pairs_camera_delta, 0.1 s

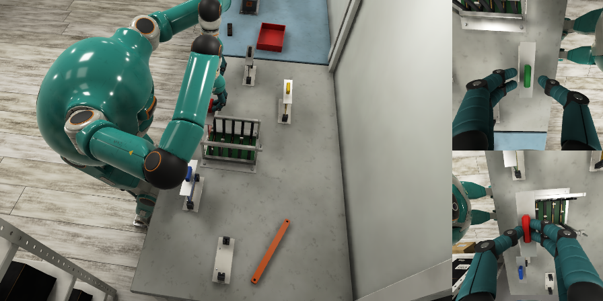R -47 -143 938, 0 42 91, 99 14 -6, 6, tips 0 -13 144, 12 10 146, -12 10 146. L -59 -276 1110, -4 70 72, -99 -13 7, 34, tips 0 26 145, 12 -25 147, -12 -25 147. Base. Camera 921, 0 -56 -83

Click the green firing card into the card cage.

R: position x=+0 y=+5 z=+6 rotation rx=+0.1 ry=+0.1 rz=-0.1 grip=-6 thumb thumb_x=+0 thumb_y=+31 thumb_z=-18 index index_x=+0 index_y=-25 index_z=-14 middle middle_x=+0 middle_y=-24 middle_z=-13 | L: position x=+0 y=+0 z=+0 grip=+1 thumb thumb_x=+0 thumb_y=+0 thumb_z=+0 index index_x=+0 index_y=+0 index_z=+0 middle middle_x=+0 middle_y=+0 middle_z=+0 | base forward=+0 left=+0 turn_left=+0.0
